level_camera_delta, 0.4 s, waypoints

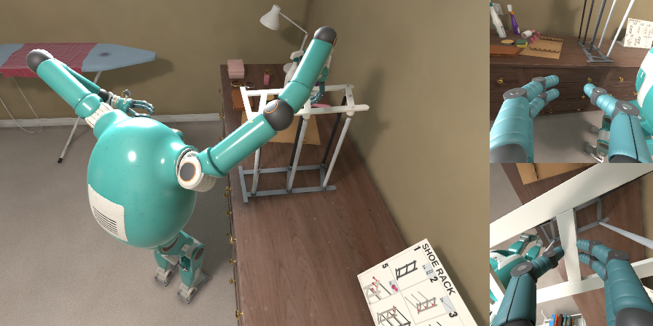R 263 628 947, -3 100 6, 98 4 -21, 16, tips 0 -18 145, 12 14 145, -12 16 146. L -436 907 1191, 95 31 -9, -7 -8 -99, 38, tips 0 28 146, 12 -27 147, -12 -27 147. Base. Camera 1105, 3 72 69, 100 -4 0

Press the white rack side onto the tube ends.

R502510501499501501485t500537478i500470484m500466481 L500500500500500500501t500501500i500500500m500500500 B500500500
